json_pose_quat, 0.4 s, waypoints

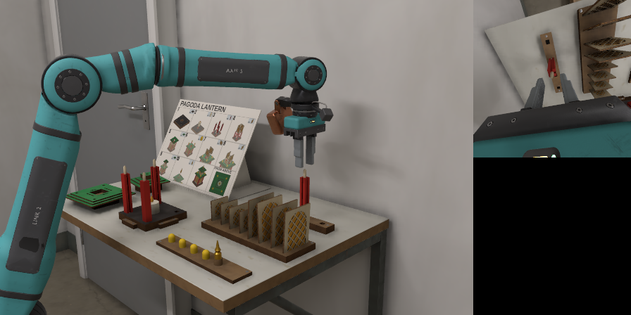R 782 -152 173, 0 0 -100, -98 -22 0, 31. Camera 22 -1142 502, 48 84 -25, 87 -50 -2
{"arm": {"position": [0.782, -0.152, 0.173], "rotation": [0.001, 0.781, -0.625, 0.000], "gripper": 0.031}}

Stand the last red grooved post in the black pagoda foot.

{"arm": {"position": [0.783, -0.152, 0.092]}}
